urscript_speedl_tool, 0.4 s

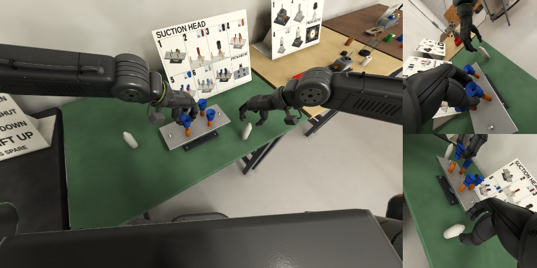R 169 406 319, 0 100 0, -85 0 53, 38, tips 13 14 104, 20 65 105, 5 65 105, -9 34 55, -18 33 50. L -47 361 288, 0 100 0, -84 0 -55, 20, tips 13 -20 104, 20 -55 106, 5 -51 105, -8 -36 47, -18 -36 43. Base. Camera 509, 0 84 55, 100 0 0

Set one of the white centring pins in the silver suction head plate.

speedl(in_tool([0.000, 0.000, 0.000, 0.00, 0.00, 0.00]), a=5) # right
rq_move(135) # right
set_thumb([0.000, 0.000, 0.000]) # right
set_index([0.000, 0.000, 0.000]) # right
set_middle([0.000, 0.000, 0.000]) # right
set_ring([0.000, 0.000, 0.000]) # right
set_little([0.000, 0.000, 0.000]) # right
speedl(in_tool([-0.007, -0.002, 0.020, 0.01, 0.04, 0.00]), a=5) # left
rq_move(239) # left
set_thumb([0.000, 0.000, 0.000]) # left
set_index([0.000, 0.000, 0.000]) # left
set_middle([0.000, 0.000, 0.000]) # left
set_ring([0.000, 0.000, 0.000]) # left
set_little([0.000, 0.000, 0.000]) # left
set_base([0.000, 0.000, 0.000])
